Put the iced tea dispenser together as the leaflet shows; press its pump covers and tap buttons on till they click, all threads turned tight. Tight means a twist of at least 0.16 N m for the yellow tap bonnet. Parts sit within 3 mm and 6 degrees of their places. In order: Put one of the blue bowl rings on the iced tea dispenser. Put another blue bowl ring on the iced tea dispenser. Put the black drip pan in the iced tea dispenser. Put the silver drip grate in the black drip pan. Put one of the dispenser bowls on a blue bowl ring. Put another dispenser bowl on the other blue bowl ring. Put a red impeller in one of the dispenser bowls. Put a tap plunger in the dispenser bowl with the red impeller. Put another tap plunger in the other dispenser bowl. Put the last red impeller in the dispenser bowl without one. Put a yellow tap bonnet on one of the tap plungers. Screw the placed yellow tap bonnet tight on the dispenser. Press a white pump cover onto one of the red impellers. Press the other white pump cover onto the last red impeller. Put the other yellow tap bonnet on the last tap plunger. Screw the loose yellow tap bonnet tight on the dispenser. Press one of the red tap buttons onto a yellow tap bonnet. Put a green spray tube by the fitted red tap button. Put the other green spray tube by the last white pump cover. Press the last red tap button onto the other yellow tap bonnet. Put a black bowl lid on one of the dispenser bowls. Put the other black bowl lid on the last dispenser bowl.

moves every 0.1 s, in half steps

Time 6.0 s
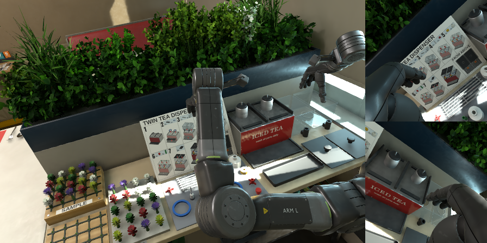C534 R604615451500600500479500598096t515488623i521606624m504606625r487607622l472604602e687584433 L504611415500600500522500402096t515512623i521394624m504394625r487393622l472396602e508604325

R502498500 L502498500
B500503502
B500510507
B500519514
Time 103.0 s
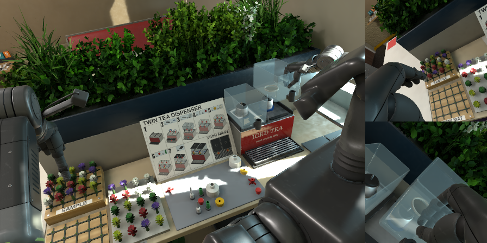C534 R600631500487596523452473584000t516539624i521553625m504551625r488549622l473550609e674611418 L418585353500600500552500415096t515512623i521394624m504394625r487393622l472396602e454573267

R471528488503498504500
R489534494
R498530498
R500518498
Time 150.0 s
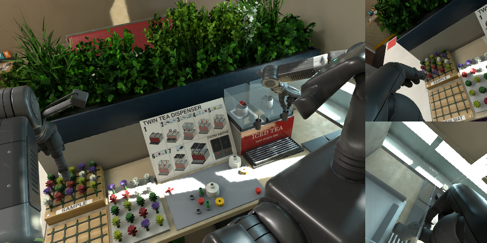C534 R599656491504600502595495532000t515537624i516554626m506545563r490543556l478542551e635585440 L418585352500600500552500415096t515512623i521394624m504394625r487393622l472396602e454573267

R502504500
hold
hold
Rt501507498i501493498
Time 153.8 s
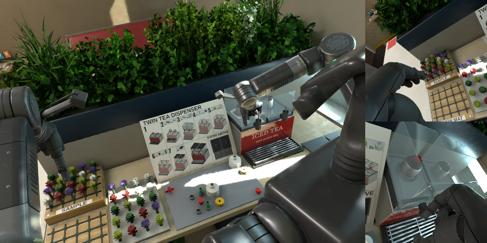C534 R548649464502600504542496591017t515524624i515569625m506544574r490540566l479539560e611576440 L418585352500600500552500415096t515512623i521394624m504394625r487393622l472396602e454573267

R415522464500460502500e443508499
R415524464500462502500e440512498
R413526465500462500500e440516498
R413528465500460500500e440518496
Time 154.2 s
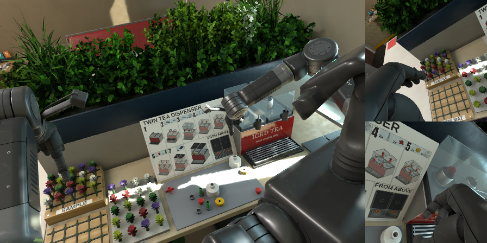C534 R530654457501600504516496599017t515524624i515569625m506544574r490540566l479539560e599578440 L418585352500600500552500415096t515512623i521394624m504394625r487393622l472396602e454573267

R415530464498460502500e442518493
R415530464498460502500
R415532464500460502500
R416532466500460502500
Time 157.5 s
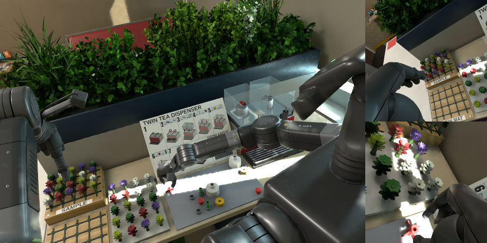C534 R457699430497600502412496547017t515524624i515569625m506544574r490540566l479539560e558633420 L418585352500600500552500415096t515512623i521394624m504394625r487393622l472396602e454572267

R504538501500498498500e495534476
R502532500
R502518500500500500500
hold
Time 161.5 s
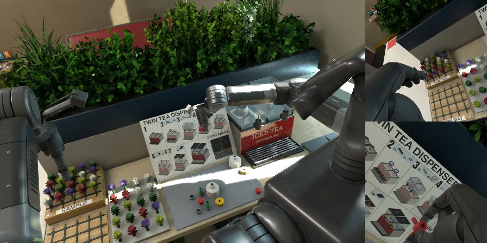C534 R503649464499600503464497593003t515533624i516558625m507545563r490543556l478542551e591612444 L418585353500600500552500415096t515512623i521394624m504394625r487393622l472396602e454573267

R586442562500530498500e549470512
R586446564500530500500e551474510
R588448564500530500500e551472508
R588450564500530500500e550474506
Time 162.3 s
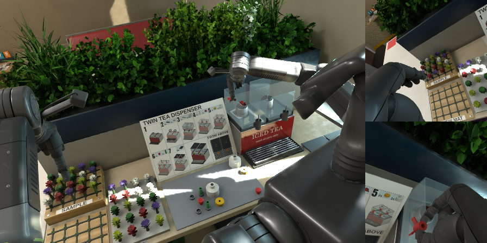C534 R536631488499600503503497600003t515533624i516558625m507545563r490543556l478542551e611602446 L418585352500600500552500415096t515512623i521394624m504394625r487393622l472396602e454573267

R594472569500530498500
R596476570502530500500
R596480570502530500500e536488497
R596488572500530500500e530490498
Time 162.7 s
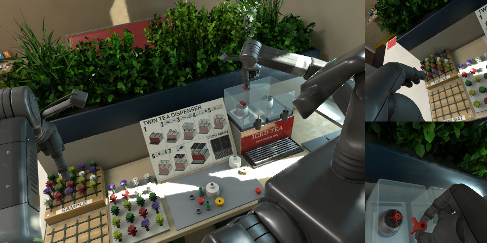C534 R557626504501600503526497596003t515533624i516558625m507545563r490543556l478542551e619600446 L418585352500600500552500415096t515512623i521394624m504394625r487393622l472396602e454573267

R596498570500530500500e524492495
R596514570500530500500
R594522569502532500500
R587536566502530500500
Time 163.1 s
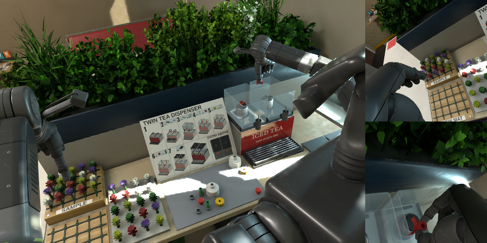C534 R576630518501600503546497589003t515533624i516558625m507545563r490543556l478542551e623600446 L418585353500600500552500415096t515512623i521394624m504394625r487393622l472396602e454573267

R577552558502528500500
R560566543500526500500
R540574529500526500500
R522568516502520500500t503515495
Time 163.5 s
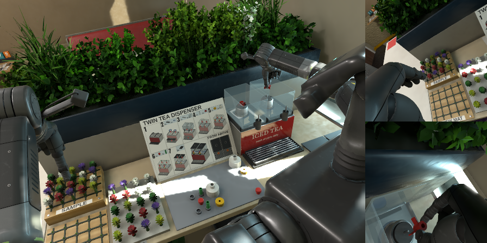C534 R586641525501600502560498580003t515533624i516558625m507545563r490544556l478542551e623606446 L418585353500600500552500415096t515512623i521394624m504394625r487393622l472396602e454573267

R509554506502512500500e496516501
R504532501e500508500
R504512499
hold
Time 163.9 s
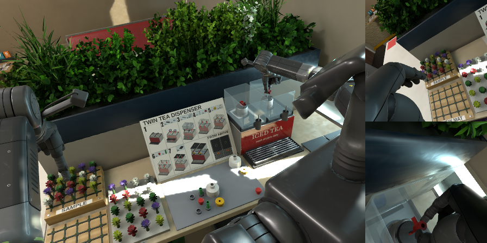C534 R587649526502600503564497577003t516533624i516558625m507545563r490544556l478542551e622608446 L418585353500600500552500415096t515512623i521394624m504394625r487393622l472396602e454573267

hold
hold
hold
hold
R500498498
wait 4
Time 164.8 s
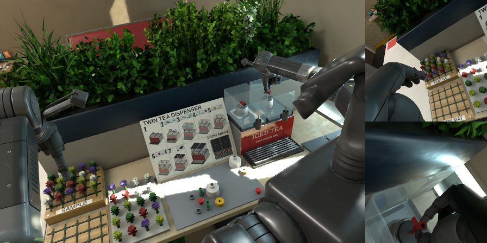C534 R587649526502600503564497577003t516533624i516558625m507545563r490544556l478542551e622608446 L418585353500600500552500415096t515512623i521394624m504394625r487393622l472396602e454573267

R501500496502498500500
R501500494504496499500
R501504494
R502506498
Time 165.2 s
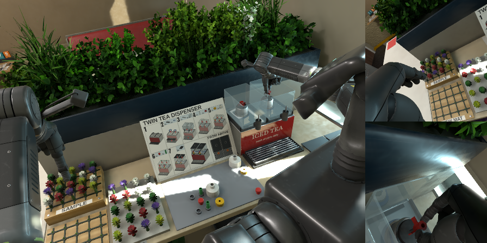C534 R587650526502600504563495578003t516533624i516558625m507545563r490543556l478542551e624609446 L418585353500600500552500415096t515512623i521394624m504394625r487393622l472396602e454573267

R502508500
R502506500
R500506498
R502506498
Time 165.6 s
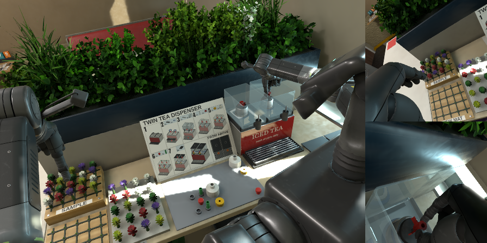C534 R587652525502600504563495578003t516533624i516558625m507545563r490544556l478542551e624610446 L418585353500600500552500415096t515512623i521394624m504394625r487393622l472396602e454573267

R502508500
R502508500
R502510500
R502510500
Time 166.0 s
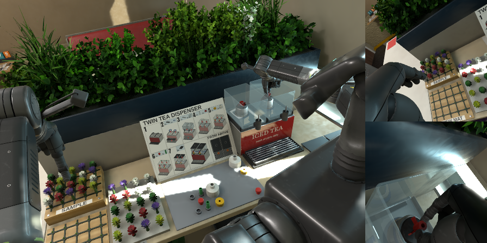C534 R587654526502600504563495578003t516533624i516558625m507545563r490544556l478542551e624611446 L418585353500600500552500415096t515512623i521394624m504394625r487393622l472396602e454573267

R502510500
R502508500
hold
hold
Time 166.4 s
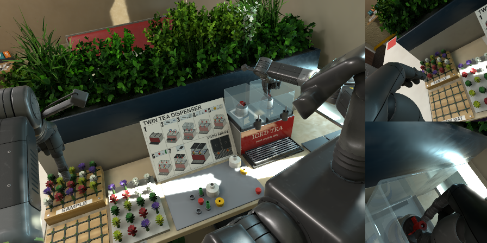C534 R587655526502600504563495578003t516533624i516558625m507545563r490544556l478542551e624611446 L418585353500600500552500415096t515512623i521394624m504394625r487393622l472396602e454573267

hold
Rt501511497i502489497
Rt500504499i500496499
Rt500499500i500501500
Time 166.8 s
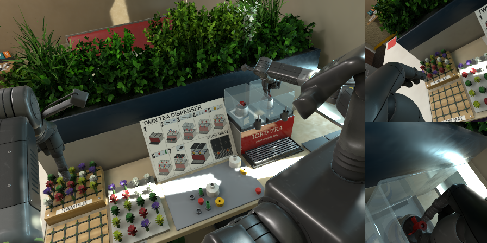C534 R587655526502600504563495578004t515532624i516558626m507545563r490544556l478542551e624611446 L418585353500600500552500415096t515512623i521394624m504394625r487393622l472396602e454573267

Rt500499500
Rt501498500i500502500
Rt501498500i500502500
Rt500495500i499507500m500500502r500499501l500499501
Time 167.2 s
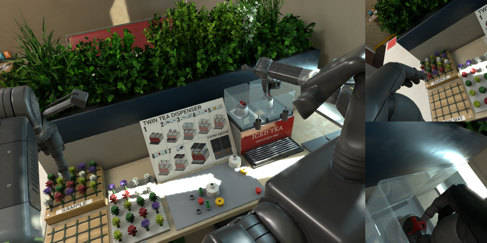C534 R587655526502600504563495578008t516530624i516561626m507545563r490543556l478542551e624611446 L418585353500600500552500415096t515512623i521394624m504394625r487393622l472396602e454573267

Rm500499505r500499502l500500503
Rt499498500m500499504r500498506l501498505
Rm500499507r500499504l500499503
Rr500498506l501498505
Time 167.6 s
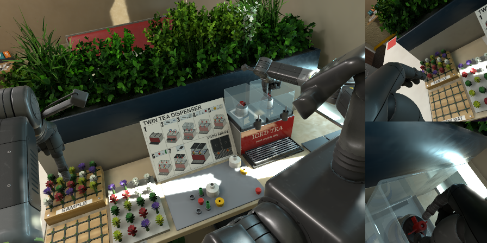C534 R587655526502600504563495578013t515527624i515567626m507543570r490541561l478540555e624611446 L418585353500600500552500415096t515512623i521394624m504394625r487393622l472396602e454573267

Rm499500505r500499505
hold
Rm500500502l500500502
Rr500500501
Rm500501501
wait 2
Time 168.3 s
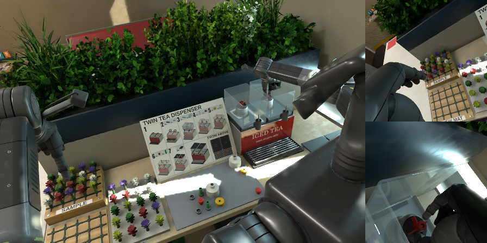C534 R587655526502600504563495578013t515527624i515567626m506544574r490540566l478539560e624611446 L418585353500600500552500415096t515512623i521394624m504394625r487393622l472396602e454573267

R502478498
R501458496t500498500i500502499
R503442487t500492500i500507499
R507440474500502500500t500488500i500511500
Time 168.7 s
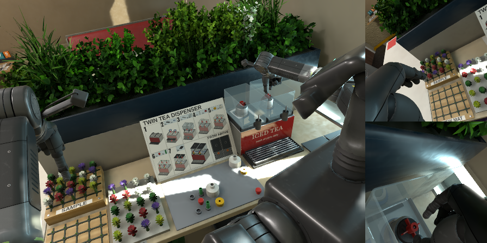C534 R587647524502600504563495578020t515523624i515571625m506544574r490540566l478539560e625609446 L418585353500600500552500415096t515512623i521394624m504394625r487393622l472396602e454573267

R508434451
R508434427500502500500t500495500e547474490
R503438405498502500500e551476488
R499450394498504500500e541482490
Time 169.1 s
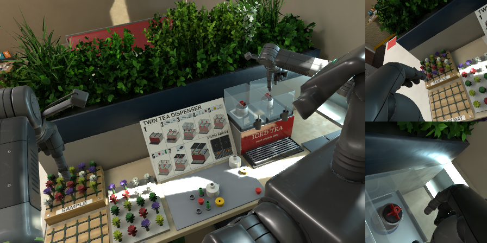C534 R587635509502600504564495577030t515515624i515578626m506544574r490540566l478539560e633604444 L418585353500600500552500415096t515512623i521394624m504394625r487393622l472396602e454573267

R488466388e533480491
R477484386498504500500e522472489
R466506391e509470494
R458524394e493464497
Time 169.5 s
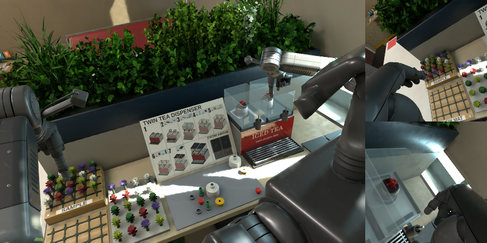C534 R582633487502600505566495575030t515515624i515578626m506544574r490540566l478539560e638600442 L418585352500600500552500415096t515512623i521394624m504394625r487393622l472396602e454572267

R451544402496504499500e478474504
R447556409e461478508
R441564420498504500500e449476510
R443578428e439478510
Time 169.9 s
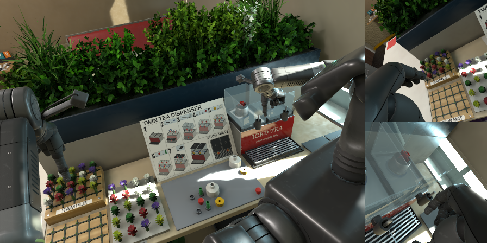C534 R571645470503600504567495574030t515515624i515578626m506544574r490540566l478539560e632595443 L418585352500600500552500415096t515512623i521394624m504394625r487393622l472396602e454573267

R441576439498502502500e433476510
R444586444496504501500e422478508
R443590450e409480504
R444590456498504500500e409506504
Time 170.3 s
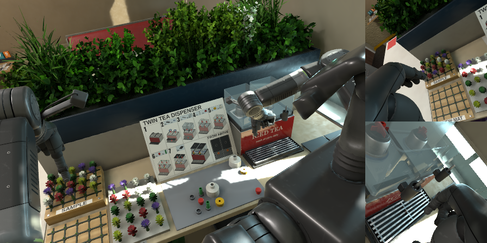C534 R561660460502600503569496573030t515515624i515578626m506544574r490540566l478539560e616590445 L418585352500600500552500415096t515512623i521394624m504394625r487393622l472396602e454573267

R447594462e415536505
R448598466e421556504
R451600471498502502500e426560499
R454602475
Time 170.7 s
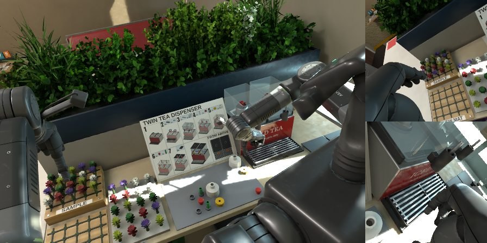C534 R548682452502600502570497571030t515515624i515578626m506544574r490540566l478539560e600600445 L418585352500600500552500415096t515512623i521394624m504394625r487393622l472396602e454573267

R463596481500504502500
R475588487e457572490
R488570492
R496548499498500500500
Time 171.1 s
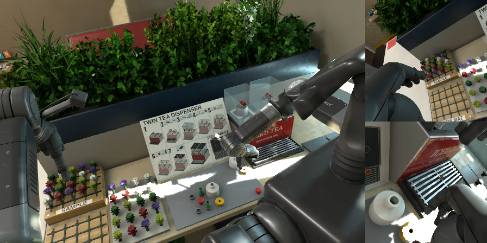C534 R544697450502600502571497570030t515515624i515578626m506544574r490540566l478539560e591613444 L418585352500600500552500415096t515512623i521394624m504394625r487393622l472396602e454573267

R500522500
R502506500
hold
hold
R502514502
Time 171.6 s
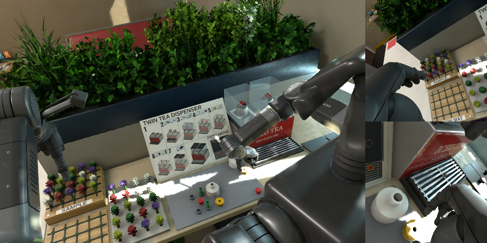C534 R543700450502600501571497570030t515515624i515578626m506544574r490540566l478539560e591615443 L418585352500600500552500415096t515512623i521394624m504394625r487393622l472396602e454573267

R502530502502500502500
R502538500
R502532500
R502520500
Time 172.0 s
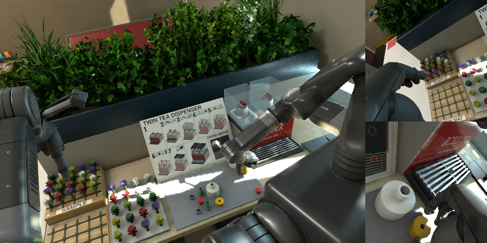C534 R543707450502600502571497570030t515515624i515578626m506544574r490540566l478539560e589619443 L418585352500600500552500415096t515512623i521394624m504394625r487393622l472396602e454573267

hold
hold
Rt500504500i500497500
Rt500507500i500495500
Ri500495500
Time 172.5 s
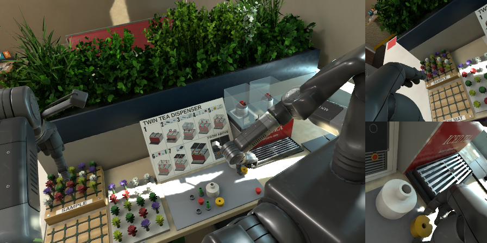C534 R543708450502600502571497570026t515519624i515576626m506544574r490540566l478539560e589620442 L418585352500600500552500415096t515512623i521394624m504394625r487393622l472396602e454573267

Rt500505500i500494500
Rt500504500i500494500
Rt500504500i500494500
Rt500499500i500498500
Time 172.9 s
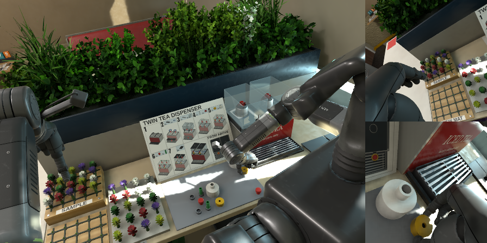C534 R543708450502600502571497570019t515523625i515571626m506544574r490540566l478539560e589620442 L418585352500600500552500415096t515512623i521394624m504394625r487393622l472396602e454573267

Rt501506498i501492498m500500499r500500499l501500499
Rt501514497i502486496m500500497r500500497l501500497
Rt502520495i503482495
Ri502483495m500500497r500500497l501500497
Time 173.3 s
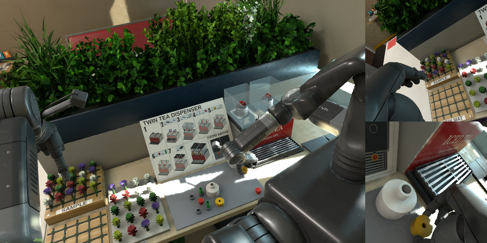C534 R543708450502600502571497570017t515524624i516568625m506544572r490540563l479539557e589620442 L418585352500600500552500415096t515512623i521394624m504394625r487393622l472396602e454573267

Ri502482495m500500497r500500497l501500497
Rm500500497
Rm500500497r500500497l500500498
Rm500500497r499500497l500500498
hold
